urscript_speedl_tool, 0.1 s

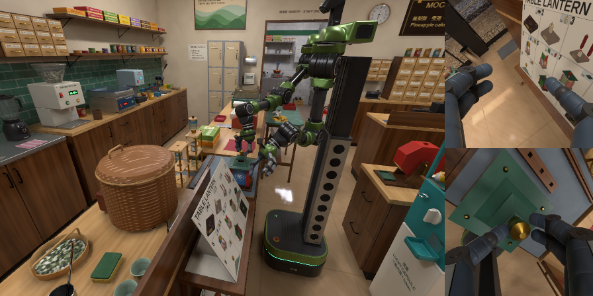R 118 503 1035, -18 96 23, -58 -29 76, 26, tips 0 -21 145, 12 21 147, -12 22 146. L 156 450 729, -45 44 -78, -61 49 62, 65, tips 0 41 145, 12 -40 146, -12 -40 146. Base. Camera 1611, 1 42 91, 100 -1 0

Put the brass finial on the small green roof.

speedl(in_tool([-0.010, -0.002, 0.002, -0.01, 0.61, -1.97]), a=5) # right
rq_move(204) # right
set_thumb([0.000, 0.000, 0.000]) # right
set_index([0.000, 0.000, 0.000]) # right
set_middle([0.000, 0.000, 0.000]) # right
speedl(in_tool([0.000, 0.000, 0.000, 0.00, 0.00, 0.00]), a=5) # left
rq_move(125) # left
set_thumb([0.000, 0.000, 0.000]) # left
set_index([0.000, 0.000, 0.000]) # left
set_middle([0.000, 0.000, 0.000]) # left
set_base([0.000, 0.000, 0.00])
